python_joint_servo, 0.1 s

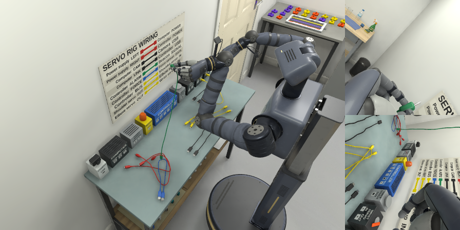R joints 104 86 -96 120 -71 46 105, 499 -300 272, 66 -3 -75, 3 100 -2, 9, tips 15 30 124, 15 64 126, 6 43 74, -10 40 66, -21 38 59. L joints 60 -15 -31 115 -79 -115 94, 504 172 514, 94 29 -15, 30 -96 0, 1, tips 17 -36 124, 16 -57 125, 6 -45 62, -10 -43 56, -22 -42 51. Torso joints 705. Base. Camera -2 913 1172, 39 -56 -73, -82 -57 0
right.servo_j([1.823, 1.504, -1.680, 2.088, -1.232, 0.798, 1.835])
right.gripper.move(0.009)
right.move_thumb(0.015, 0.030, 0.124)
right.move_index(0.015, 0.064, 0.126)
right.move_middle(0.006, 0.043, 0.074)
right.move_ring(-0.010, 0.040, 0.066)
right.move_little(-0.021, 0.038, 0.059)
left.servo_j([1.040, -0.255, -0.547, 2.012, -1.385, -2.013, 1.643])
left.gripper.move(0.001)
left.move_thumb(0.017, -0.036, 0.124)
left.move_index(0.016, -0.057, 0.125)
left.move_middle(0.006, -0.045, 0.062)
left.move_ring(-0.010, -0.043, 0.056)
left.move_little(-0.022, -0.042, 0.051)
torso.move(0.705)
base.move(0.000, 0.000, 0.000)

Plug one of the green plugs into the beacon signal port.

right.servo_j([1.823, 1.503, -1.681, 2.089, -1.233, 0.797, 1.837])
right.move_thumb(0.015, 0.029, 0.124)
right.move_middle(0.006, 0.044, 0.074)
left.servo_j([0.970, -0.305, -0.573, 1.998, -1.412, -2.011, 1.668])
left.gripper.move(0.000)
left.move_thumb(0.020, -0.063, 0.112)
left.move_index(0.022, -0.030, 0.112)
